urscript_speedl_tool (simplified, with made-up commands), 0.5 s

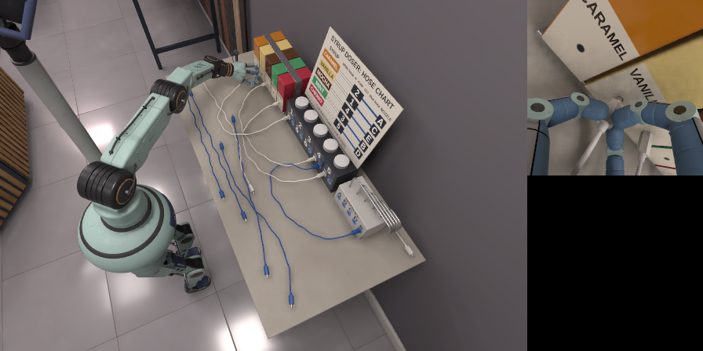R -33 1033 1155, 82 47 32, 52 -40 -75, 9, tips 0 -16 132, 4 3 128, -14 8 132. Base. Camera 1086, 0 87 49, 100 1 0

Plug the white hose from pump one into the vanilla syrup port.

speedl(in_tool([0.001, 0.003, -0.002, 0.00, 0.00, 0.00]), a=5)
rq_move(255)
set_thumb([0.000, 0.002, -0.001])
set_index([-0.003, -0.003, -0.003])
set_middle([0.003, 0.000, -0.001])
set_base([0.000, 0.000, 0.000])
